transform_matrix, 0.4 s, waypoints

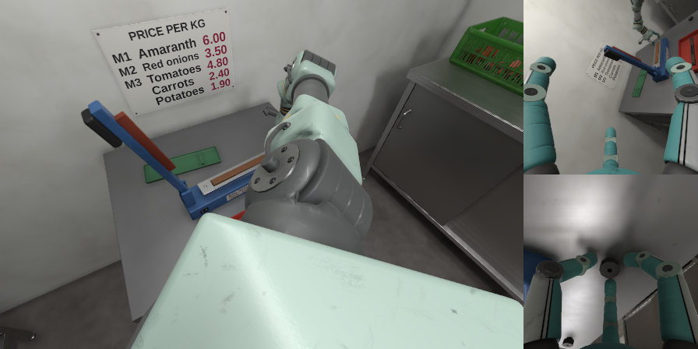R 171 -788 19, 0 0 -100, -68 -73 0, 40, tips 0 -28 147, 24 14 147, -24 14 147. L 459 44 444, -9 -99 -7, -91 11 -41, 142, tips 0 82 147, 71 -41 147, -71 -41 147. Base. Head -73 51. Camera 48 -76 693, 19 -60 -78, -95 -30 0
right matrix: 0.729 -0.685 0.001 0.171 -0.685 -0.729 0.001 -0.788 0.000 -0.001 -1.000 0.019; gripper: 0.040; thumb: 0.000 -0.028 0.147; index: 0.024 0.014 0.147; middle: -0.024 0.014 0.147
left matrix: -0.413 -0.906 -0.092 0.459 -0.027 0.114 -0.993 0.044 0.910 -0.408 -0.071 0.444; gripper: 0.142; thumb: 0.000 0.082 0.147; index: 0.071 -0.041 0.147; middle: -0.071 -0.041 0.147
base: 0.000 0.000 0.000
head: -1.267 0.884

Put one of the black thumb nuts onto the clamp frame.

right matrix: 0.729 -0.684 0.001 0.171 -0.684 -0.729 0.000 -0.789 0.001 0.000 -1.000 0.017; gripper: 0.032; thumb: 0.000 -0.023 0.147; index: 0.020 0.012 0.147; middle: -0.020 0.012 0.147
left matrix: -0.413 -0.906 -0.092 0.458 -0.027 0.113 -0.993 0.045 0.910 -0.408 -0.071 0.444
base: 0.000 0.000 0.001
